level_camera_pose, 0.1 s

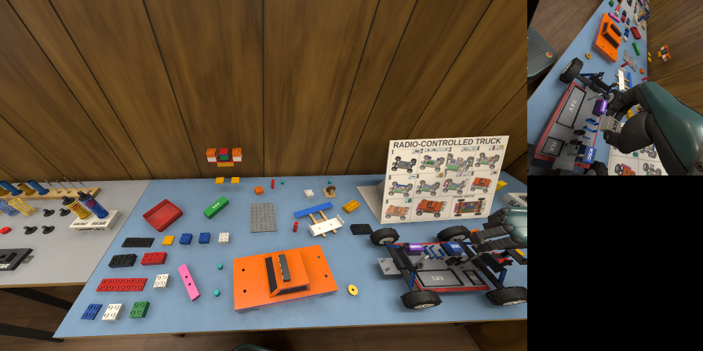R 518 395 192, -1 97 23, -99 -4 12, 19, tips 14 28 125, 24 60 126, 7 63 125, -10 42 56, -22 42 51. Base. Camera 1391, 0 67 74, 100 0 0
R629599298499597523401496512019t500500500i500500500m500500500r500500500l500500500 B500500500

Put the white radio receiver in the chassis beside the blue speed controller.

R637608292498597522400496507004t503518494i497489497m499492497l501500500
